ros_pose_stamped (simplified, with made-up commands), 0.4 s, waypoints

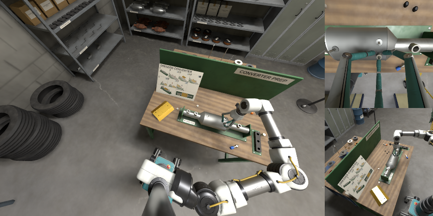R 581 -327 134, -3 -1 -100, -40 -91 2, 27, tips 0 -20 199, 17 10 199, -17 10 200. Base. Camera 98 17 990, 41 19 -89, 41 -91 -1
pose: {position: {x: 0.5814, y: -0.3274, z: 0.1342}, orientation: {x: 0.978, y: -0.206, z: -0.014, w: 0.009}}
gripper: {position: 0.0268}
thumb: {thumb_x: 0.0000, thumb_y: -0.0199, thumb_z: 0.1991}
index: {index_x: 0.0172, index_y: 0.0097, index_z: 0.1994}
middle: {middle_x: -0.0173, middle_y: 0.0096, middle_z: 0.1997}
base: {forward: 0.0000, left: 0.0000, turn_left: 0.000}

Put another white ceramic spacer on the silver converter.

pose: {position: {x: 0.6114, y: -0.2784, z: 0.1647}, orientation: {x: 0.978, y: -0.206, z: -0.011, w: 0.006}}
index: {index_x: 0.0174, index_y: 0.0097, index_z: 0.1994}
middle: {middle_x: -0.0179, middle_y: 0.0094, middle_z: 0.1997}
base: {forward: 0.0000, left: 0.0001, turn_left: 0.000}
